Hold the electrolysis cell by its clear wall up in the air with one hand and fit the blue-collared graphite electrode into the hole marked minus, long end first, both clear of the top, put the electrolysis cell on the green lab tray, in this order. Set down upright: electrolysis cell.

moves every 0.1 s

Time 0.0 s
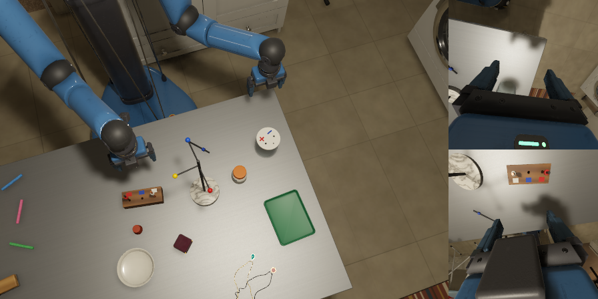C571 R433791342500600500405500469094e379756397 L533807412500600500595500531094e467767453

hold
R501501501500499500500 L499501500499498501500
R502502503500498500500 L499502500499496502500
R504504505501496501500 L499504500498493504500
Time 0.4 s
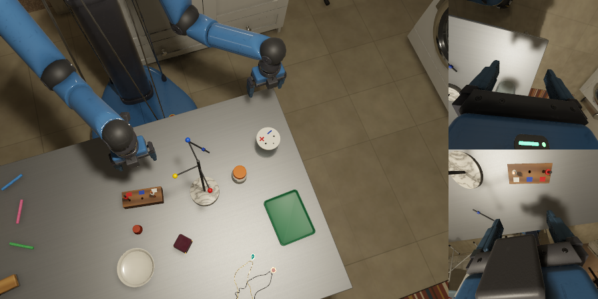C571 R433792343500600500405500467094e379756397 L533807412498600499594503535094e467767453

R506506507501494501500 L498506501497489505500
R507508509501493501500 L498507501496487507500
R507509510501492502500 L498507500496485508500
R508509510501492502500 L498507500496484508500
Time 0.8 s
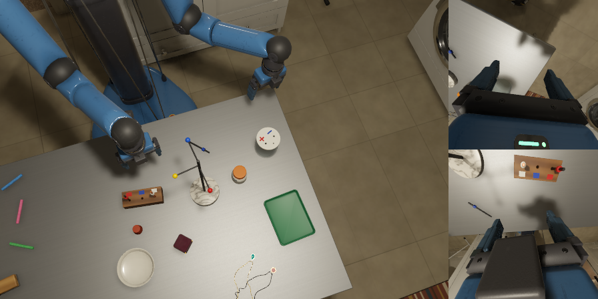C571 R436795347497600502410498457094e381756398 L532811412488599492583515553094e469767454

R508509510501492501500 L497506500496484508500
R507509510501492501500 L498505500496485508500
R507510511501492501500 L498505499497485509500
R507509510501492501500 L498505499497485509500
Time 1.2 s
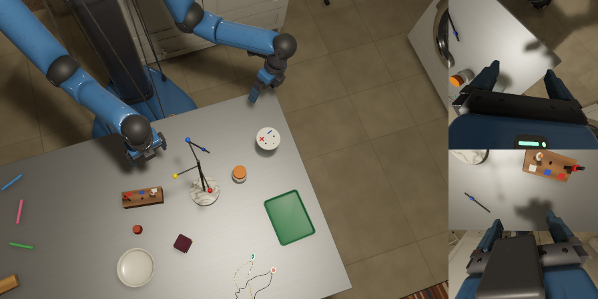C571 R440800351495600503416497446094e383756400 L531813412478596482566528570094e471767455

R506509510502492502500 L498504499497485509500
R506508511502492501500 L498503500497484509500
R506508511501492501500 L498502500497485510500
R506509511501492501500 L499502500497485510500
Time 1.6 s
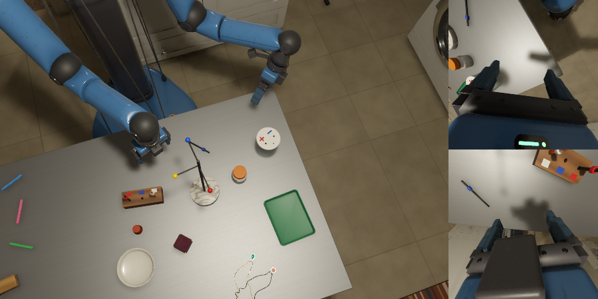C571 R442804356492600504423497436094e384756402 L530815411470591472543540581094e473766456

R506509511501492501500 L499501499497485510500
R505508510501492501500 L500500499498485510500
R505508510501492501500 L500500500498485510500
R505509511501492501500 L500500500498486510500
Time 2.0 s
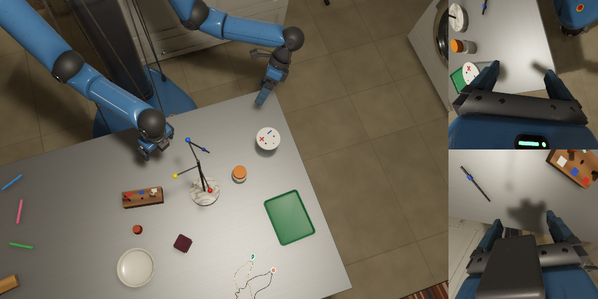C571 R445808361490599505432497427094e385756403 L530815411464585461516547587094e474766457

R505508511501492501500 L500499500498486511500
R504508512502492502500 L501498500497486511500
R504508511502492502500 L501498500497486511500
R504508511501493501500 L501498500498486511500
